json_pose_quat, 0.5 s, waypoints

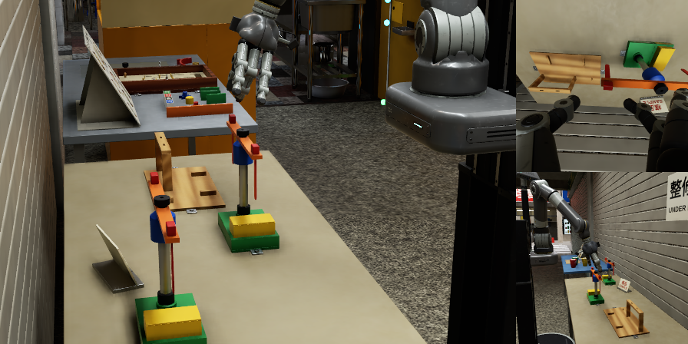R 388 -392 298, 36 -3 -93, 7 100 -1, 77, tips 0 -51 176, 30 120 161, 0 49 178, -30 124 158. Base. Camera 868 1473 714, -26 -92 -31, -96 27 -1
{"arm": {"position": [0.388, -0.392, 0.298], "rotation": [0.184, 0.032, 0.982, -0.009], "gripper": 0.077, "thumb": [0.000, -0.051, 0.176], "index": [0.030, 0.120, 0.161], "middle": [0.000, 0.049, 0.178], "ring": [-0.030, 0.124, 0.158]}, "base": [0.000, 0.000, 0.000]}

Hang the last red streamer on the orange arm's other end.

{"arm": {"position": [0.361, -0.421, 0.354], "rotation": [0.184, 0.032, 0.982, -0.008], "gripper": 0.080, "thumb": [0.000, -0.052, 0.175], "index": [0.030, 0.126, 0.156], "middle": [0.000, 0.050, 0.178], "ring": [-0.030, 0.124, 0.157]}}
